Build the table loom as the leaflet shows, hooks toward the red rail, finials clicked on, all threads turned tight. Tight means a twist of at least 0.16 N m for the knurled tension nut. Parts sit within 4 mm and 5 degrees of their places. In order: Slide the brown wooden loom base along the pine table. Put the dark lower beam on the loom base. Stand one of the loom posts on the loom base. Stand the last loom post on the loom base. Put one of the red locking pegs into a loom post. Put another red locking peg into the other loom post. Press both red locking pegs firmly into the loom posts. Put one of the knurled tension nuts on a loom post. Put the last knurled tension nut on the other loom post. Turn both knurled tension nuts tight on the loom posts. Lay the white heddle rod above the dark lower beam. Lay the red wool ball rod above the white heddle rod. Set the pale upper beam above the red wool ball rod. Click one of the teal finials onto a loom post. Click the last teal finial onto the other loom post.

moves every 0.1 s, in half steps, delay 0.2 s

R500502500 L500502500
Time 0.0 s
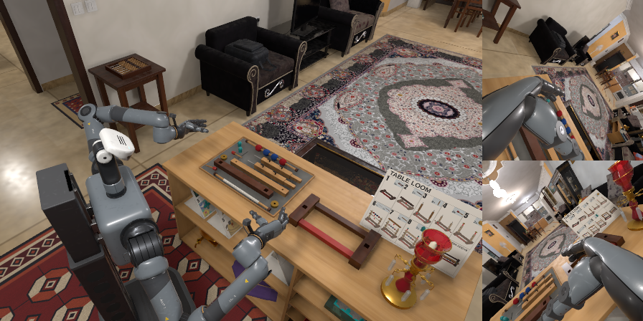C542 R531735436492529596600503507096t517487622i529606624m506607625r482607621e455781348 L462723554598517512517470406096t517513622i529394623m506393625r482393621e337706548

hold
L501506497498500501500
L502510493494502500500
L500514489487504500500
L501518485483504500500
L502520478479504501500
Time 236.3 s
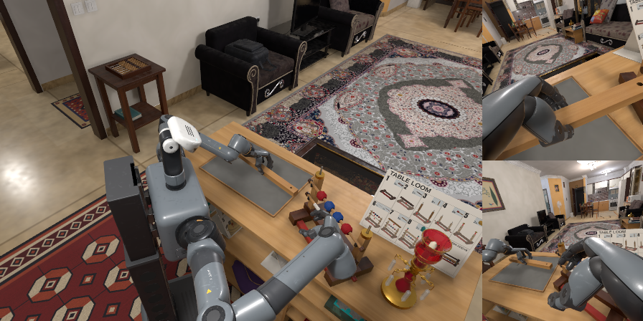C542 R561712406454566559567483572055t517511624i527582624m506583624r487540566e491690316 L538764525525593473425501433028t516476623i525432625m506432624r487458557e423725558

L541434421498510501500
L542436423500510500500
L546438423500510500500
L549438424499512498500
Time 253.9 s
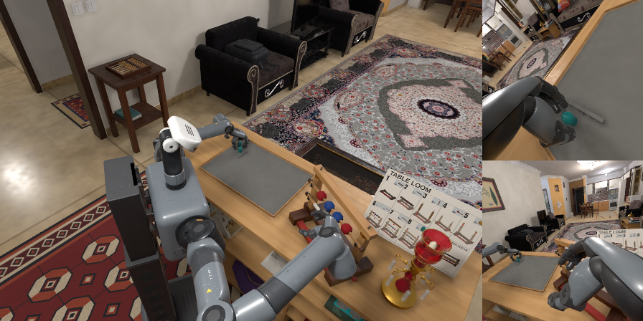C542 R561713406454566559567483572055t517511624i527582624m506583624r487540566e491690316 L505799609500600500406500466036t517480624i526428625m506427624r487460567e413748547

L500518500t500488500i499507500m500512500
Lt500496500i499507500m500505500
Lt500500499i500503499m500500499
Lt501490497i499508498m500503498r500500499
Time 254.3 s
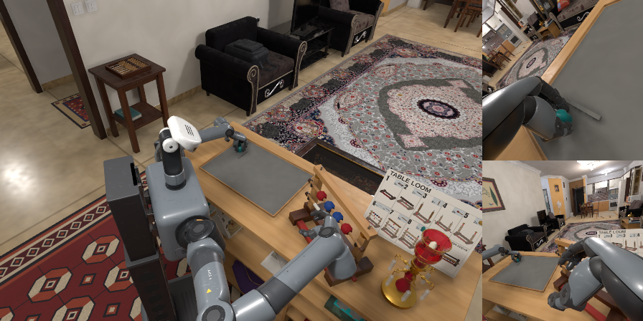C542 R561712406454566559567483572055t517511624i527582624m506583624r487540566e491690316 L506802609501600501406501466016t517470624i525437625m506439625r487460567e413750546

Lt502479493i499512496m500508496r500500497
Li499511496
Li499512496m500509497r500500497
Lr500500497
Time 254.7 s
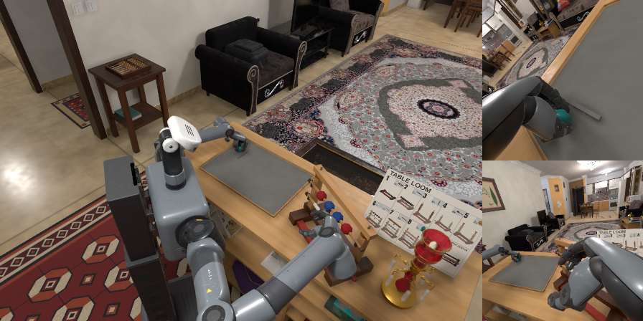C542 R561712406454566559567483572055t517511624i527582624m506583624r487540566e491690316 L506802609501600501406501466012t517468623i525439625m506439624r487460564e413750546

Lt503481494r500500497
Lt503480493i499512496m500509496r500500497
L500498500
L500478500r500499497
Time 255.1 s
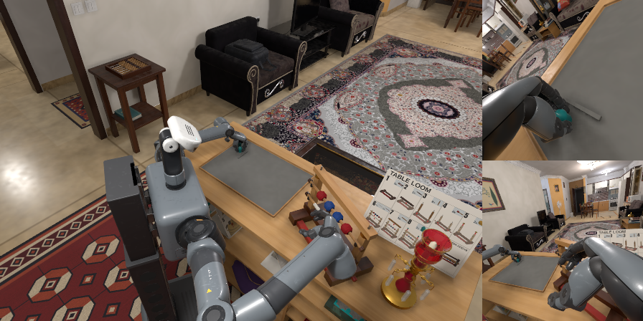C542 R561712406454566559567483572055t517511624i527582624m506583624r487540566e491690316 L506802609501600501406501466012t517469623i525440625m506440624r487460561e413750546

L503454497
L513440484e490470512
L526438467t502480493r500499498
L542444446500502500500
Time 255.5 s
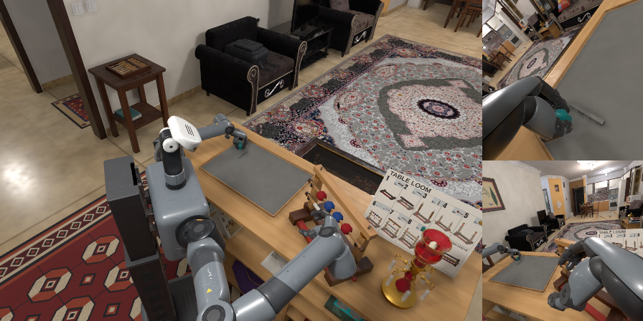C542 R561712406454566559567483572055t517511624i527582624m506583624r487540566e491690316 L507793608501600501406501466012t517468623i525440625m506440624r487459558e412746547

L554454433500504500500t502478492i499514495m500510496r500499499
L560456427
L562456424498502501500
L561456422498504501500i499513495
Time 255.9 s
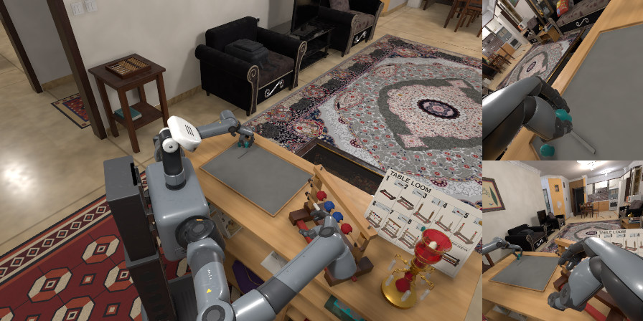C542 R561712406454566559567483572055t517511624i527582624m506583624r487540566e491690316 L518782594501600501405501468012t517468623i525440625m506440624r486458556e414744549

L560456425
L560456425500504500500
L560456425t502479493
L560456427
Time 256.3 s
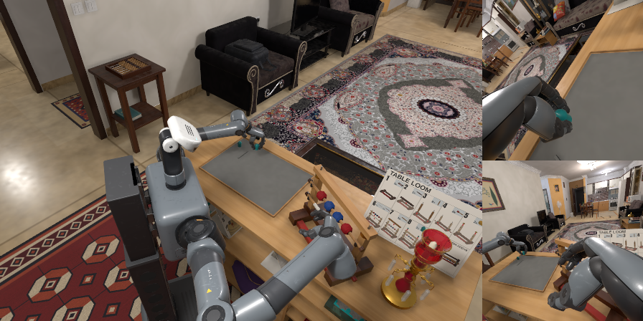C542 R561712406454566559567483572055t517511624i527582624m506583624r487540566e491690316 L531771577500600501405500470012t517468623i525440625m506440624r486457556e422743552

L557460430499504498500
L535476455t502480493i499512496m500509496
L510494486i499511496
hold
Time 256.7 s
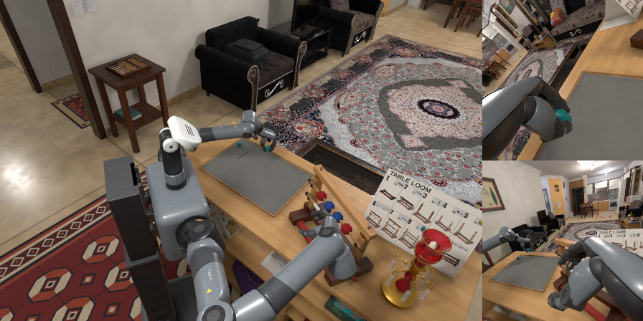C542 R561713406454566559567483572055t517511624i527582624m506583624r487540566e491690316 L542763563501600501404501472012t517469623i525440625m506440624r486457556e432742554

hold
hold
hold
B500500496
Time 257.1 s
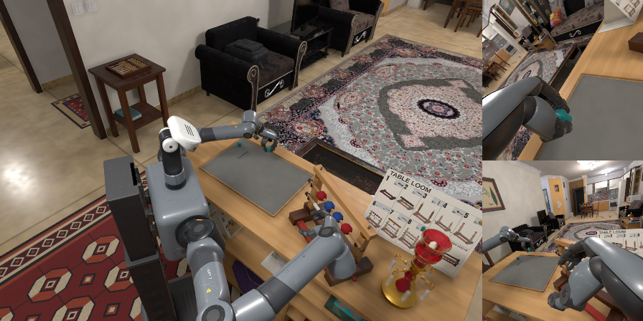C542 R561712406454566559567483572055t517511624i527582624m506583624r487540566e491690316 L542763563501600501404501472012t517468623i525440625m506440624r486457556e432742554

B500500484
B500500466
R500502496 L503500497 B500500449
L504500494 B500500438
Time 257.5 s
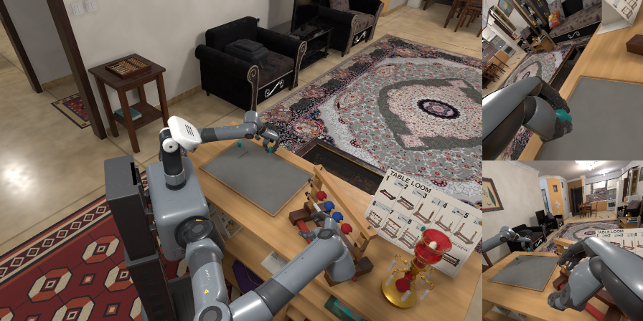C542 R559712401456566561570483569055t517511624i527582624m506583624r487540566e486690314 L548763559501600500403501476012t517468623i525440625m506440624r486457556e437742554

B500500434
R497502499 B500500435
B500500440
B500500451
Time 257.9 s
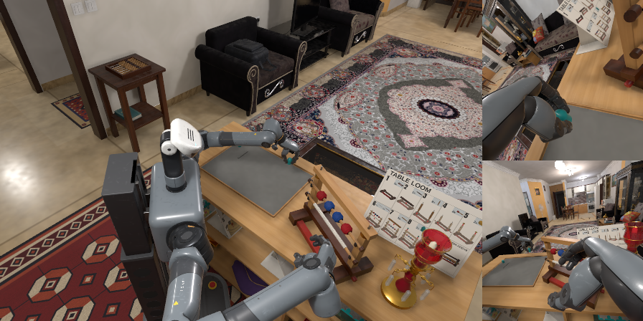C542 R552713377469566568582483554055t517511624i527582624m506583624r487540566e462690307 L572763534501600500400501496012t517468623i525440625m506440624r486457556e462742551

R501502502 B500500465
B500500482
R501502504 L500502504
L498502505
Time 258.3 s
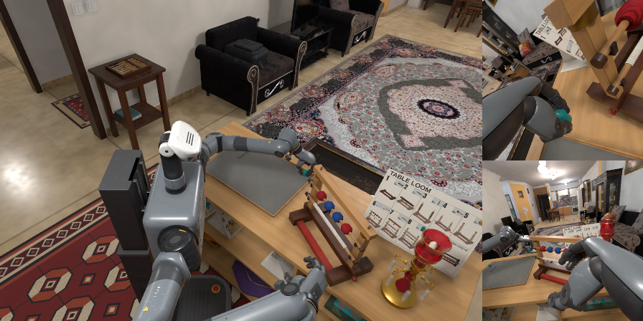C542 R545713364477566572588482544055t517511624i527582624m506583624r487540566e448690305 L583763518501600500400501507012t517468623i525440625m506440624r486457556e476742548

hold
R500502500
hold
hold
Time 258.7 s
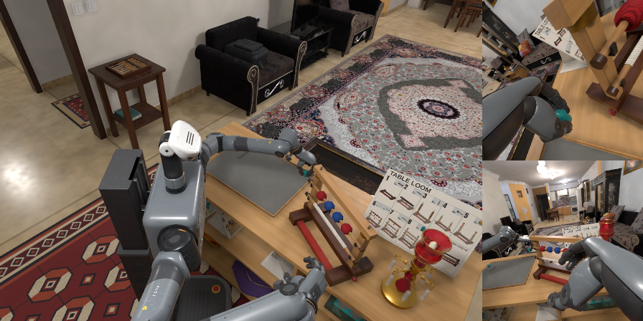C542 R545712365477566571588483545055t517511624i527582624m506583624r487540566e449690305 L582763519501600500400501507012t517468623i525440625m506440624r486457556e475742548

hold
L513458489496500501500
L523414477492500501500
L528398473492498501500
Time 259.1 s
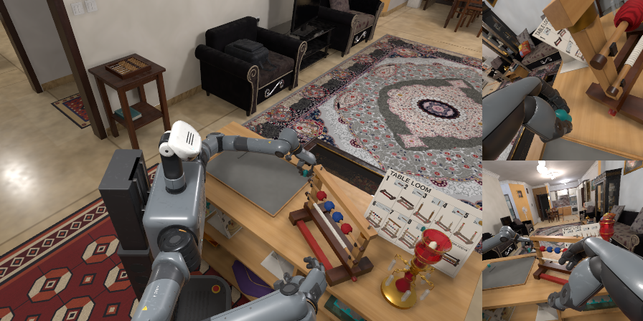C542 R545712365477566571588483545055t517511624i527582624m506583624r487540566e449690305 L583759518501600499400501507012t517468623i525440625m506440624r486457556e478741548

L528400473492498501500
L530400472492500501500
L529402470492500501500
L532404465492500501500
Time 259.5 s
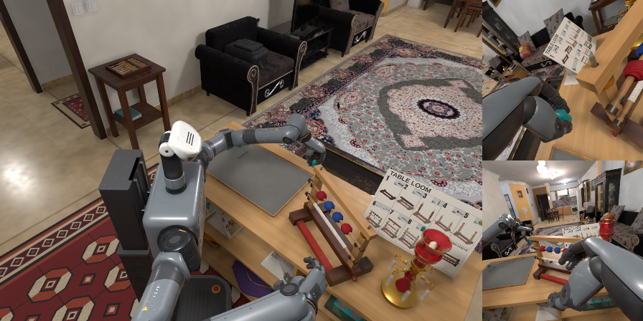C542 R545712365477566571588483545055t517511624i527582624m506583624r487540566e449690305 L590737511500600493400500506012t517468623i525440625m506440624r486457556e491733545

L534408458492500501500
L535412451492500501500
L538414446492502501500
L538418441492502503500
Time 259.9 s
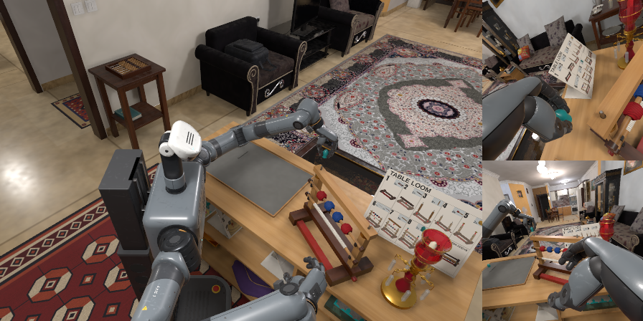C542 R545712365477566571588483545055t517511624i527582624m506583624r487540566e449690305 L597716502499599486400499506012t517468623i525440625m506440624r486457556e506723538

L539424437492502503500
L538426430492504503500
L537432427494504502500
L534436419496504501500
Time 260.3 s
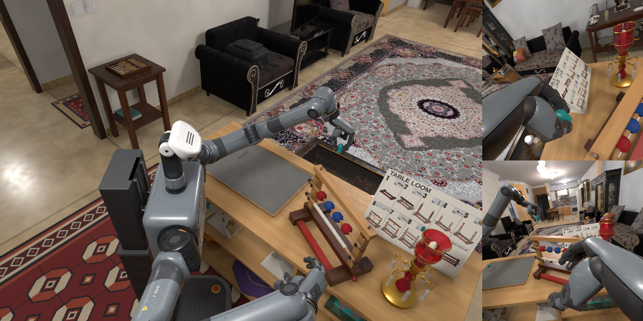C542 R545712365477566571588483545055t517511624i527582624m506583624r487540566e449690305 L606698488495598481400496508012t517468623i525440625m506440624r486457556e520710524

L533444415498504501500
L531452410500506500500
L528462402502506499500
L526474397504506499500
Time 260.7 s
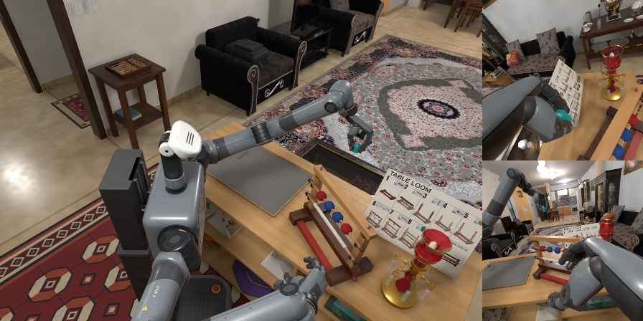C542 R545712365477566571588483545055t517511624i527582624m506583624r487540566e449690305 L613685469492597479401495513012t517468623i525440625m506440624r486457556e528696506

L521488394506506498500
L516506392508504497500
L512522393509504497500
L504542401511504496500
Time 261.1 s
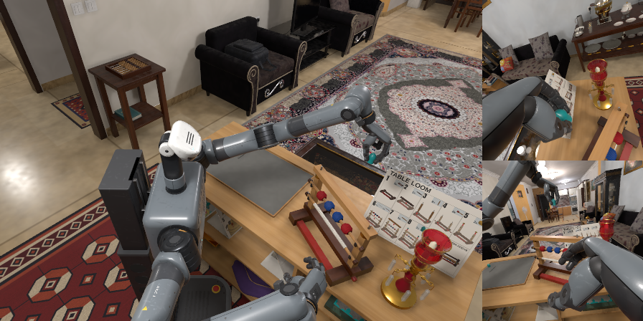C542 R545712365477566571588483545055t517511624i527582624m506583624r487540566e449690305 L618681446491598484402494516012t517468623i525440625m506440624r486457556e529686485

L498560409512502493500t503481493m500510495
L497576422512500491500e512542487
L495588434510500492500e513550500
L492594443510500492500t502479493i499512496e511554502
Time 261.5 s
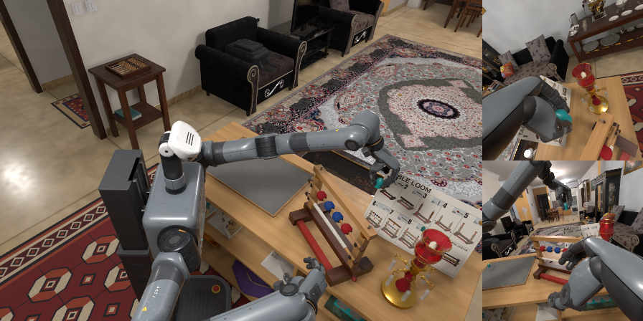C542 R545712365477566571588483545055t517511624i527582624m506583624r487540566e449690305 L618693426495600493402497518012t517469623i525440625m506440624r486457556e530691476

L491594452509498495500t502478492i499513495m500510495e508550499
L493584469505500496500
L496572482503500497500
L498542494m500511495
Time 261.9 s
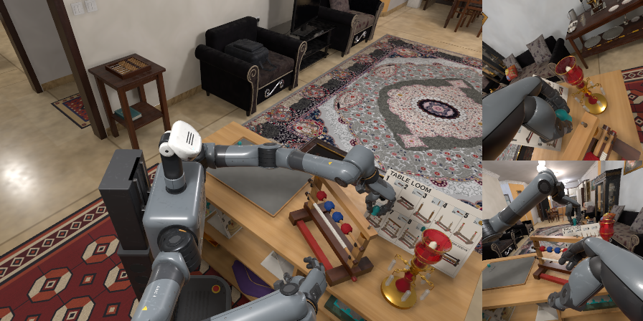C542 R545712365477566571588483545055t517511624i527582624m506583624r487540566e449690305 L617712416500600500402500517012t517469623i525440625m506440624r486457556e532703477

hold
L498502501
hold
hold
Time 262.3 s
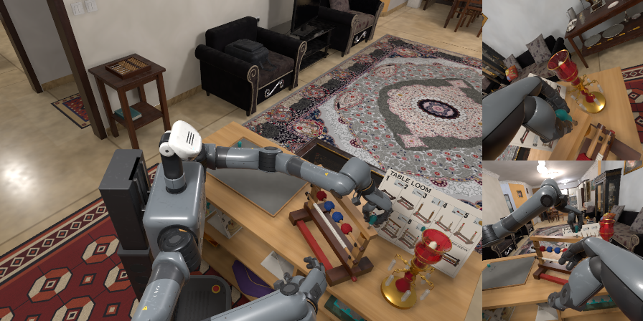C542 R545712365477566571588483545055t517511624i527582624m506583624r487540566e449690305 L617717415501600500401501517012t517469623i525440625m506440624r486457556e533707478

L503506501
L502510499
L501512497
L501512497
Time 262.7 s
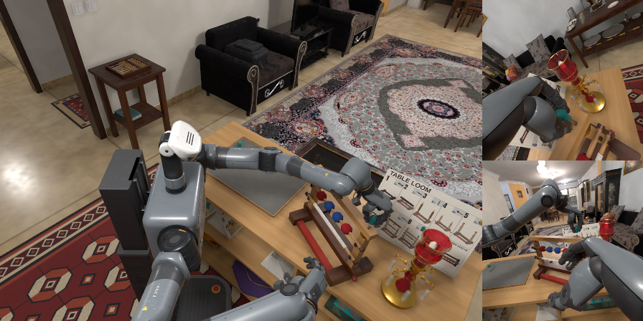C542 R545712365477566571588483545055t517511624i527582624m506583624r487540566e449690305 L617718415500600500401500517012t517469623i525440625m506440624r486457556e533707478

L500512500500498500500
L500512500
L500512500
L500512500
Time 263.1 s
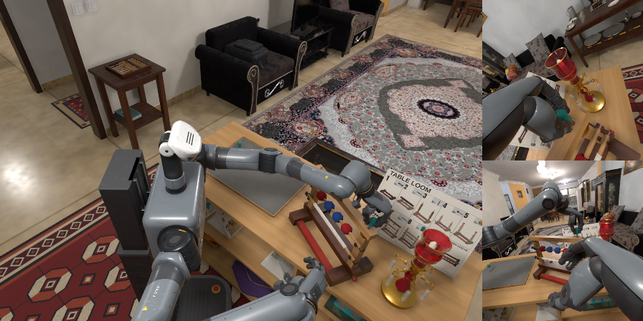C542 R545712365477566571588483545055t517511624i527582624m506583624r487540566e449690305 L617721414500600500401500516012t517469623i525440625m506440624r486457556e533708477

L500510500
L500512500
L498514501
L499512503
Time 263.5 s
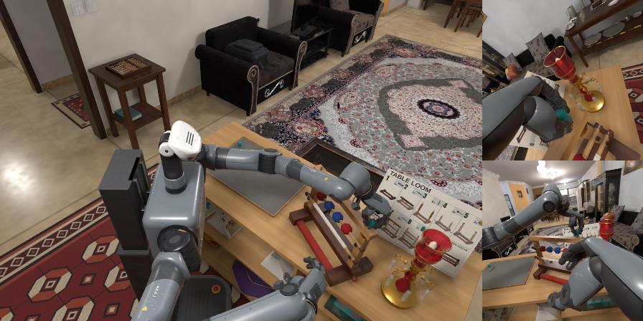C542 R545712365477566571588483545055t517511624i527582624m506583624r487540566e449690305 L617723414500600500401500516012t517469623i525440625m506441624r486457556e533710478

L501508502
hold
hold
L500506500t502475491i499514495m500512494
L500512500t502474490
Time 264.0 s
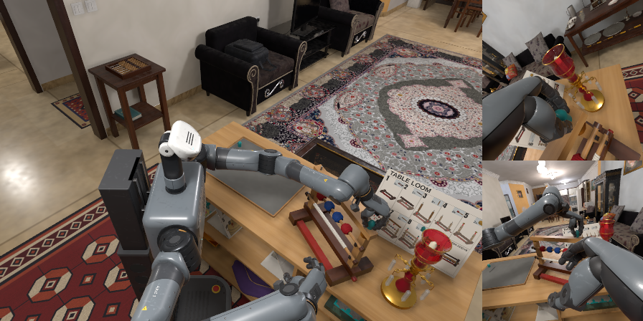C542 R545712365477566571588482545055t517511624i527582624m506583624r487540566e449690305 L617724414500600500401500516012t517469623i525440625m506441624r486457556e533711478

L500516500
L501520502
L503524501
L503524501
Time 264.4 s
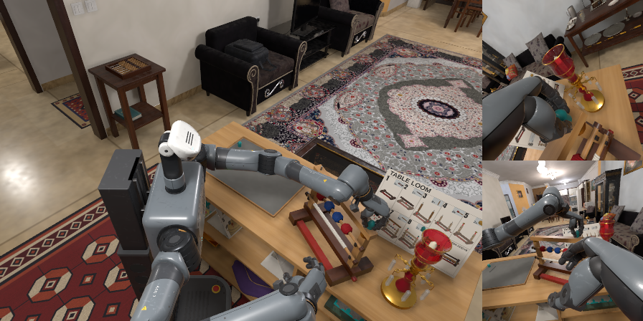C542 R545712365477566571588482545055t517511624i527582624m506583624r487540566e449690305 L617724414501600500401501516011t517468623i525440625m506440624r486457556e533711479

L503526501
L503528501
hold
L503528501
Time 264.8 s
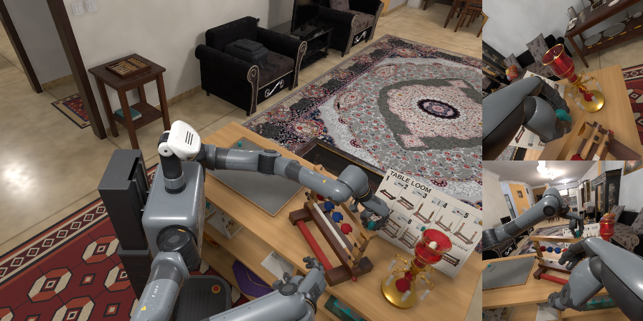C542 R545712365477566571588482545055t517511624i527582624m506583624r487540566e449690305 L617725414502600500401502516011t517468623i525441625m506441623r486457556e533712479

L503530501
L503530501501500504500
hold
L503530501
L503532501t504473489i499515494m500511495
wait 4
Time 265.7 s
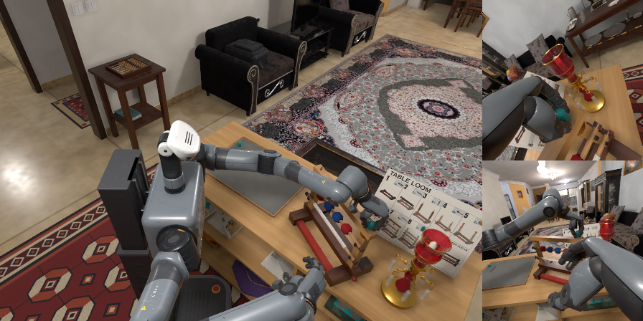C542 R545712365477566571588482545055t517511624i527582624m506583624r487540566e449690305 L617725414502600500401502517011t516468623i525441625m506440623r486457556e533712479

hold
L503508501500500500500t502486496i499508498m500506498
Lt500501500i500501500m500501500
L500508500i500499500m500499500
L498504501t500501500i500498500m500498500
L498502501t500501500i500498500m500497500
Lt500502500i500498500m500497500
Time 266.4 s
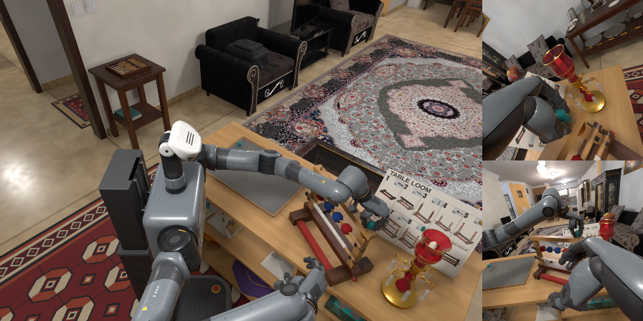C542 R545712365477566571588483545055t517511624i527582624m506583624r487540566e449690305 L617725414503600500401503517015t516471623i525439625m506439623r486457556e533712479

Lt501508500i501489499m500490500r500501504
Lt501508500i501487499m500488501r500502506
Li501491500m500492501r500502507
Lr500501505
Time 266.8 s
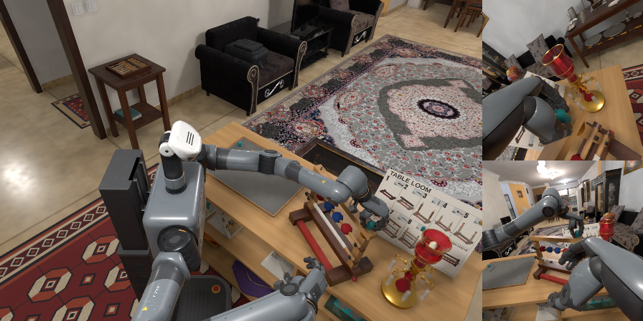C542 R545712365477566571588483545055t517511624i527582624m506583624r487540566e449690305 L617725414502600500401502517026t516475623i525433625m506432623r487458558e533712479

Lr500500504
Li500501500r500500503
L500498500t500501500
L500474500
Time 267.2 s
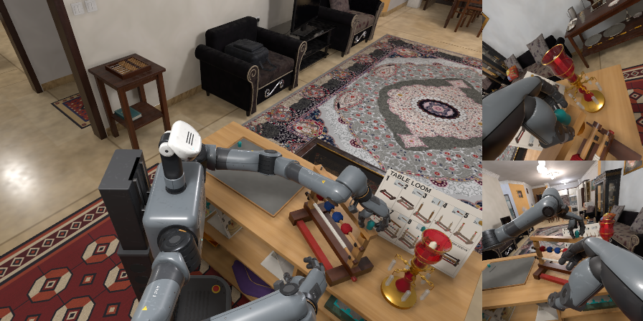C542 R545712365477566571588483545055t517511624i527582624m506583624r487540566e449690305 L617725414502600500401502517036t517479623i526426625m506426624r487460565e533712479

L499450503
L502440516495500504500
L507444538488496509500
L517466568480494514500
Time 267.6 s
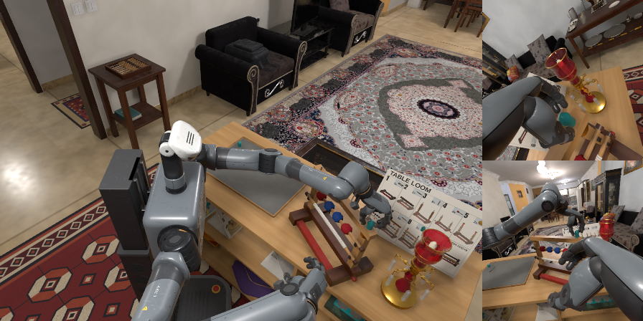C542 R545712365477566571588483545055t517511624i527582624m506583624r487540566e449690305 L617717415502600500401502517036t517480623i526427625m506426624r487460567e533707478

L522490594473492519500
L520510608471490519500
L515522610470488517500
L506532609473486514500e490530576
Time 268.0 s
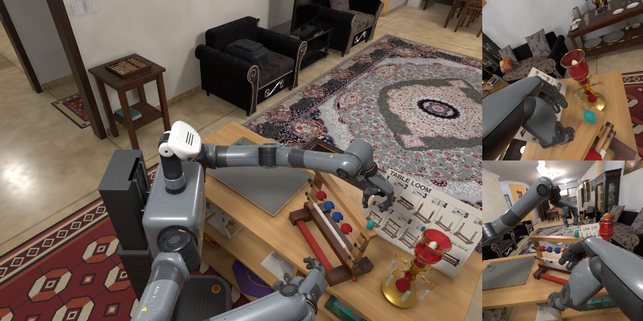C542 R545712365477566571588483545055t517511624i527582624m506583624r487540566e449690305 L620711430491598483401493512036t517480623i526427625m506426624r487460567e533707487

L499538607479484512500
L494542606483484511500
L490546606484484508500
L482548602486484507500
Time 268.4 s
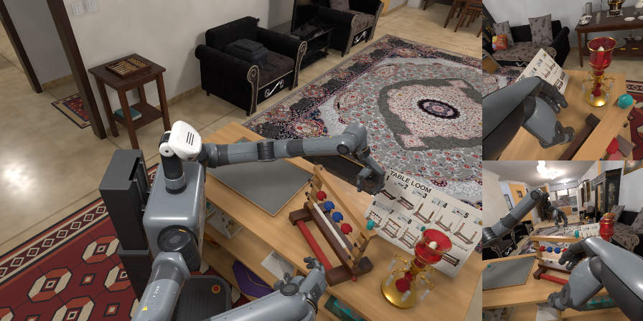C542 R545712365477566571588483545055t517511624i527582624m506583624r487540566e449690305 L621718453484592464401484503036t517480623i526427625m506426624r487460567e529716503

L477548600488484507500
L475548599491484505500
L472548598491484505500
L469548596493484505500
